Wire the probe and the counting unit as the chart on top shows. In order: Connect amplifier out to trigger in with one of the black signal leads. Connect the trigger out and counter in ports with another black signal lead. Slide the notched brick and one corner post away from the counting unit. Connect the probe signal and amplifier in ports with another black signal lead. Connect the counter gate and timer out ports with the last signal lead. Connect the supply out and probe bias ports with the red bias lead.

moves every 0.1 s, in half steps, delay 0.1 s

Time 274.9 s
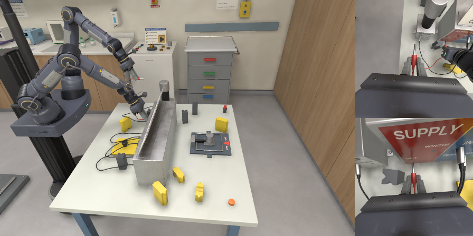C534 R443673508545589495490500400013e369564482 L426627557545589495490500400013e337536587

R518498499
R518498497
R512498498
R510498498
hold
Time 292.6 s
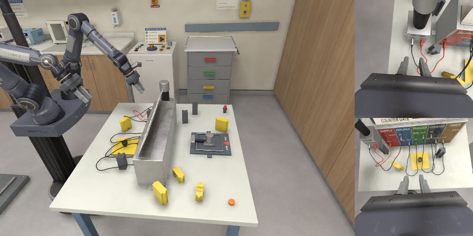C534 R381616471554584497494500400028e278539455 L432643547547588495491499400028e349542574

L424452561
L422452565499498496500
R498498502 L419450570
L417448568499498496500
L418448566
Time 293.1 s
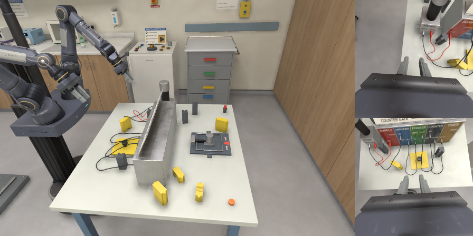C534 R379615471554584497493500400028e275540455 L413631563551586496492500400028e327533591

L424452563501498496500
L428454564
L430456562502498498500
L437458554502498498500
L451466544
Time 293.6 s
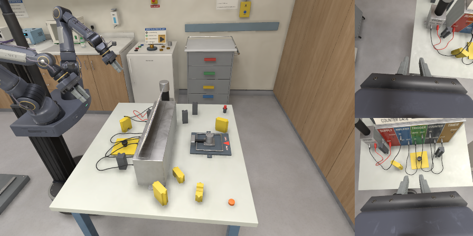C534 R379615471554584497493500400028e275540455 L394619579553585496493500400028e304540624

L469478528500498498500
hold
hold
hold
L500498500
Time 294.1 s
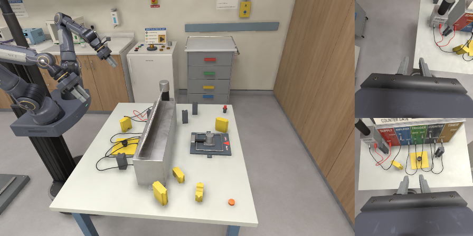C534 R379615471554584497493500400028e275540455 L387615585555584496494499400028e296549636

hold
hold
R500500498
hold
hold
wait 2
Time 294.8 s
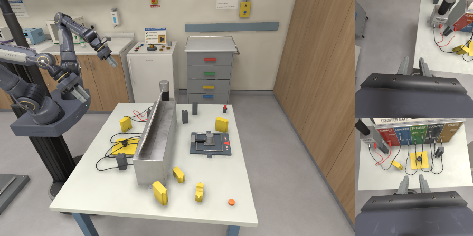C534 R379615471554584497493500400028e275540455 L387615585554584496494499400028e296549636

hold
hold
hold
hold
hold
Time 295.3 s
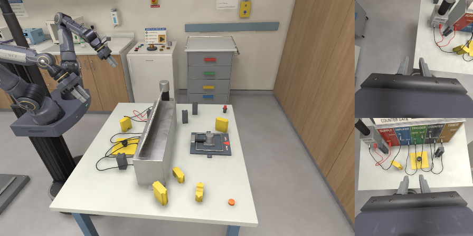C534 R379615471554584497493500400028e275540455 L387615585554584496494499400028e296549636

done
